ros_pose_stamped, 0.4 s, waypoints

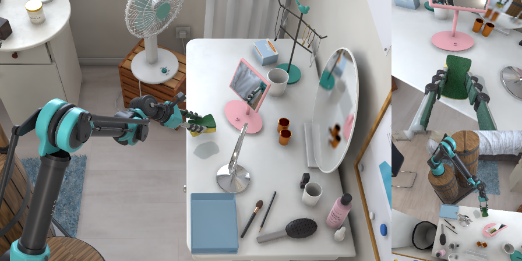R 122 744 73, 37 67 -64, 88 -48 0, 39. Camera 866 -72 1541, -40 43 -81, 72 70 2
pose: {position: {x: 0.1219, y: 0.7435, z: 0.0730}, orientation: {x: -0.778, y: -0.463, z: -0.365, w: 0.215}}
gripper: {position: 0.0394}

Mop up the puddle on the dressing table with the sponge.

pose: {position: {x: 0.1465, y: 0.7223, z: 0.0676}, orientation: {x: -0.703, y: -0.573, z: -0.327, w: 0.264}}
gripper: {position: 0.0377}
